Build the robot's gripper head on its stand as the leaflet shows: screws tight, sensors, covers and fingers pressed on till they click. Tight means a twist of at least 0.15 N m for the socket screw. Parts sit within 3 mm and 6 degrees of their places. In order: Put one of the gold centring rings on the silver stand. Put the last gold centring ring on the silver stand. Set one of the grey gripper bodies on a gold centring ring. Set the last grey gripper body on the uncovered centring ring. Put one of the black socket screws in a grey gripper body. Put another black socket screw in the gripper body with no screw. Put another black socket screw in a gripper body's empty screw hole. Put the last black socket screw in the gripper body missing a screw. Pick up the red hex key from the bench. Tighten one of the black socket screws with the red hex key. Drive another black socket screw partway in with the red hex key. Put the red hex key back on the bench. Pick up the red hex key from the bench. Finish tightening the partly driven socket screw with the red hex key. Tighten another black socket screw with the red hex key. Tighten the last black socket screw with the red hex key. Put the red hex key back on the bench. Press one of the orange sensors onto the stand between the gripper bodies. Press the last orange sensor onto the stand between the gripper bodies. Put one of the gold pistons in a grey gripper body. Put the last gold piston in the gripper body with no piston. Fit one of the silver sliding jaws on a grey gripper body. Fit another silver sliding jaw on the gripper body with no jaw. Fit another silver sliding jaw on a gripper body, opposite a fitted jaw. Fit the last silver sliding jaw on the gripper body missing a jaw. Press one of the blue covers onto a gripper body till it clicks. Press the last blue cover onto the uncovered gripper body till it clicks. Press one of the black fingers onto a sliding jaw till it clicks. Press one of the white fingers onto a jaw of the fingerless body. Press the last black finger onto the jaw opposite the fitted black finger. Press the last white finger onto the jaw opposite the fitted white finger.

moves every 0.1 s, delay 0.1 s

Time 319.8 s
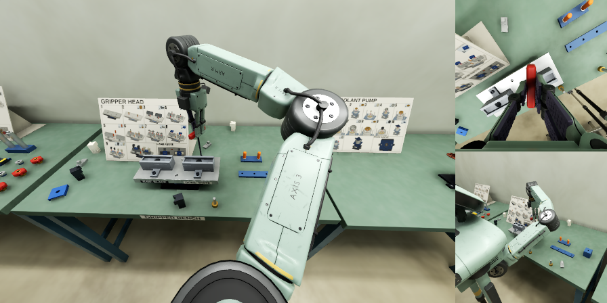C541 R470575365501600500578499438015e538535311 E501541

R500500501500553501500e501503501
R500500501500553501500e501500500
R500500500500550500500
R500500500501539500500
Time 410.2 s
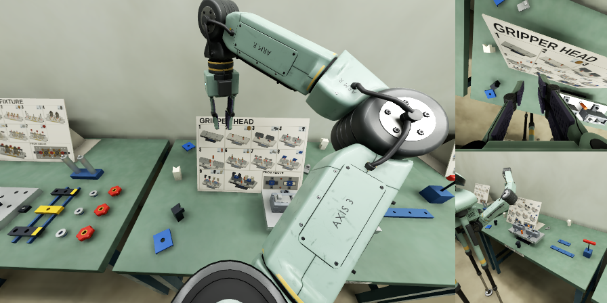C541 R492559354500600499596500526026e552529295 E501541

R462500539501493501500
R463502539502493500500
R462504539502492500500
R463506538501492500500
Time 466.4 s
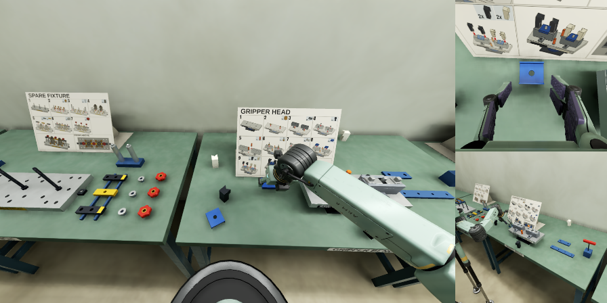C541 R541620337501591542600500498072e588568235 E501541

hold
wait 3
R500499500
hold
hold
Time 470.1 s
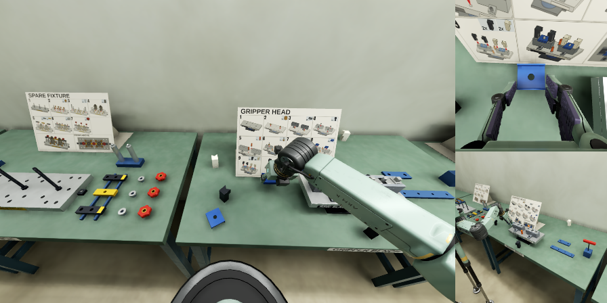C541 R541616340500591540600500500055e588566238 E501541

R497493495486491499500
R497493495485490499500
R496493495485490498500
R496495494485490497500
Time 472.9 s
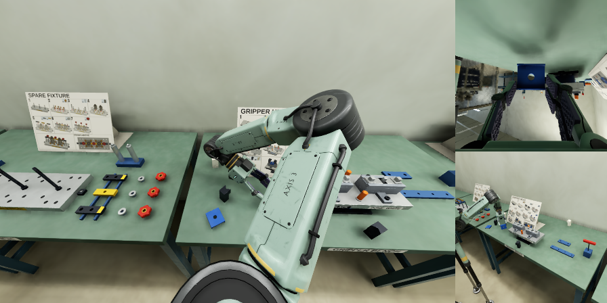C541 R533615325576545453553500585055e543535307 E501541

R500501500
hold
R500500500
hold
R500503500
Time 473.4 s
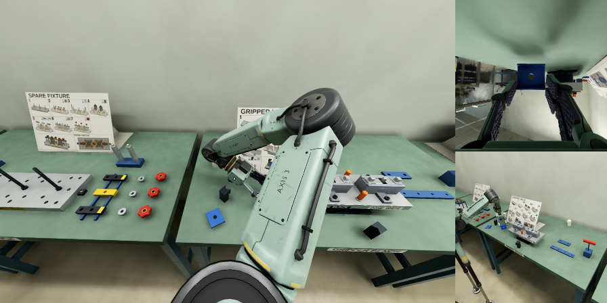C541 R533616325578542453551500586055e541535308 E501541

R500506500
R500507500
R499507500
R500506500
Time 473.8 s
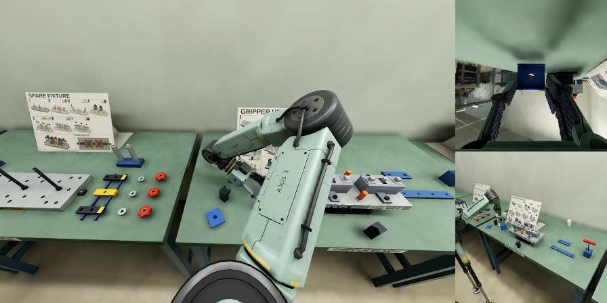C541 R533618325578542453551500586055e541536309 E501541

R500505500500500500514
R500503500
hold
hold
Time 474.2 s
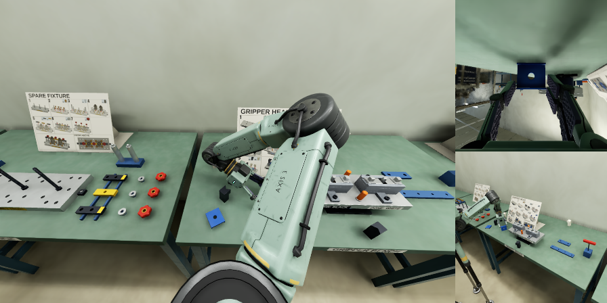C541 R533620325578542453551500586062e541538310 E501541

hold
R496496502
R492492504
R488487507e487491502
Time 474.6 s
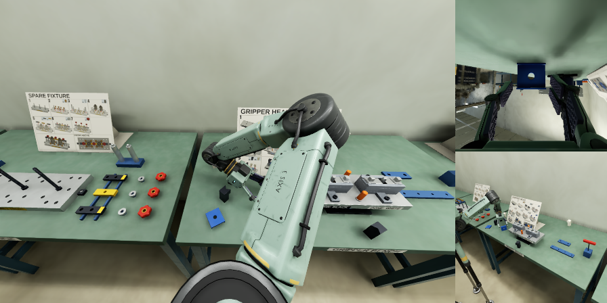C541 R532619325578542453551500586069e540537310 E501541

R486485509e482487502
R487487508e483489502
R491492505e489493501
R496496502
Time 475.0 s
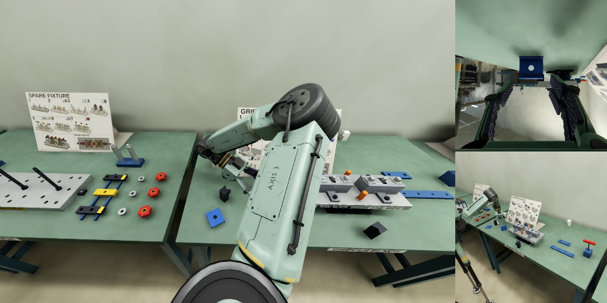C541 R527613328578542453551500586069e534532311 E501541

hold
R500500500
hold
R500500500500500500503
R502500499502500503500e509499495
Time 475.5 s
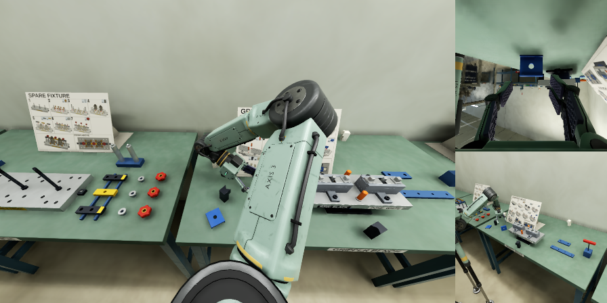C541 R526612329578542453551500586069e534532311 E501541

R504500498504500507500e519498488
R506500496506500511500e529497481
R507500496508500514500e534497475
R508500496509500515500e536496470
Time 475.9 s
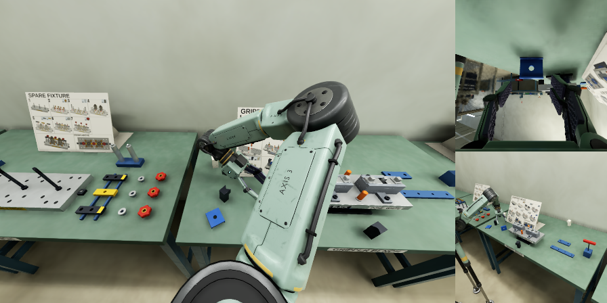C541 R528612327570557458551500586072e545531303 E501541

R508500496509500515500e534497468
R507499496509500515500e536502467
R507500495509500515500e538510467
R508500496508500515500e538517466
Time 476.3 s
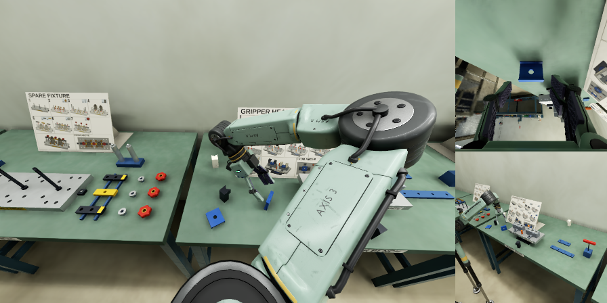C541 R531612326555577468551500586072e560532289 E501541

R508500496508500515500e537521464
R508500496509500515500e532518462
R507500495509501515500e528514460
R507499495508501515500
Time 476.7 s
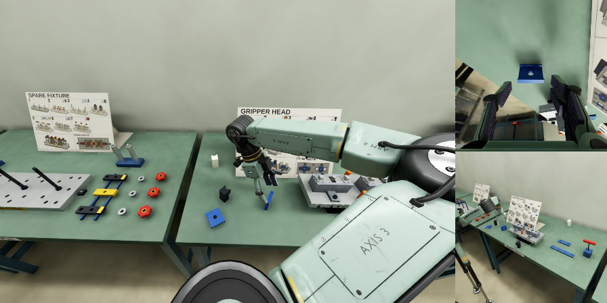C541 R534612324536591479551500586072e574540273 E501541

R507499496508500515500
R508500496509500515500
R507500496509500515500
R507499496508500515500
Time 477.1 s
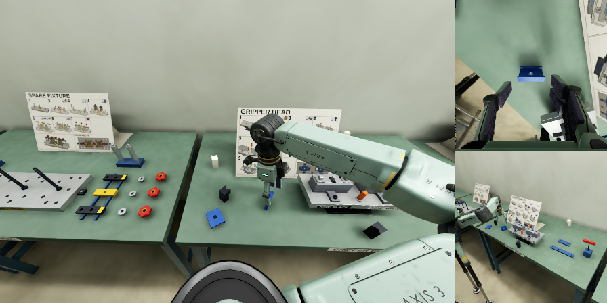C541 R537612322518598490551500586072e581545259 E501541

R507499496508500515500
R507499495509500515500
R507499496509500515500
R508499496509500515500
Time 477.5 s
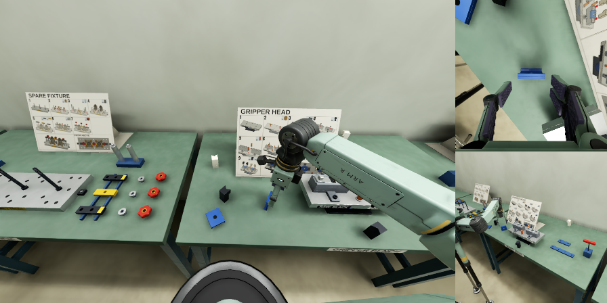C541 R541611320493600505551500586072e587560238 E501541

R508498496509500515500
R507498496509500515500
R507498496508500515500
R507498496508500515500
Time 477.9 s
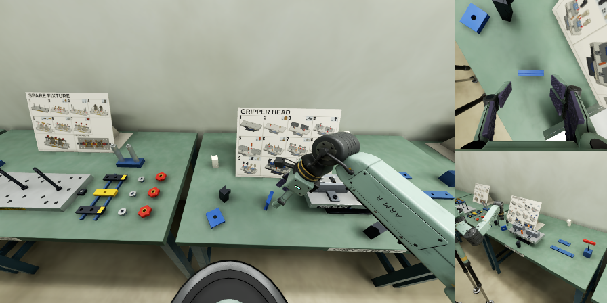C541 R544610318471594517551500586072e587574224 E501541

R507499496509500516500
R507499496509500515500
R507498496508500515500
R505498497506500512500
